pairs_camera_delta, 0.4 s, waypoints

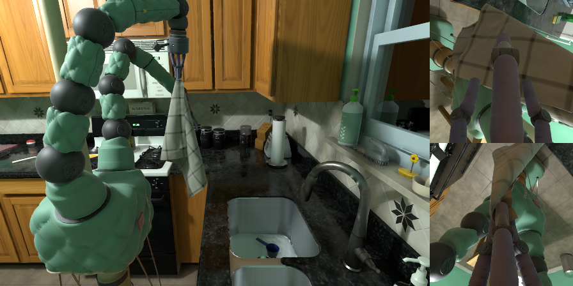R -152 -279 949, -7 88 47, 94 22 -26, 4. L -130 -67 1154, 25 85 -46, 65 -50 -58, 63. Camera 842, -2 -95 -30

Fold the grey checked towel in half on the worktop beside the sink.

R: position x=+0 y=+2 z=+0 rotation rx=+2.3 ry=-2.2 rz=-11.5 grip=-4 | L: position x=+0 y=+0 z=+0
